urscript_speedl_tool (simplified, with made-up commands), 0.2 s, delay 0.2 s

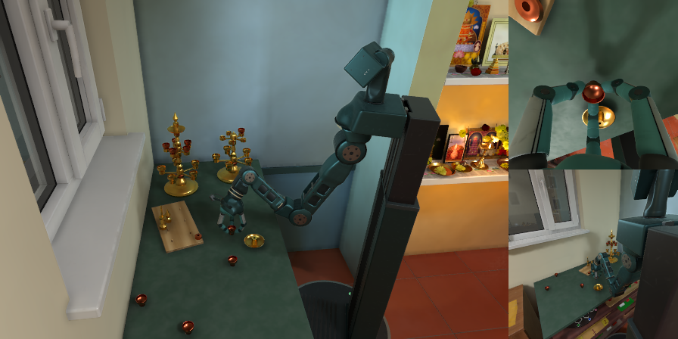R -61 969 1145, 0 100 0, 84 1 54, 30, tips 0 -23 152, 20 12 152, -20 11 152. Base. Camera 1019, 2 51 86, 100 -3 0

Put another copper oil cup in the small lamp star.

speedl(in_tool([0.185, 0.030, -0.132, 0.01, 0.00, 0.25]), a=5)
rq_move(230)
set_thumb([0.000, 0.000, 0.000])
set_index([0.000, 0.000, 0.000])
set_middle([0.000, 0.000, 0.000])
set_base([0.000, 0.000, 0.00])
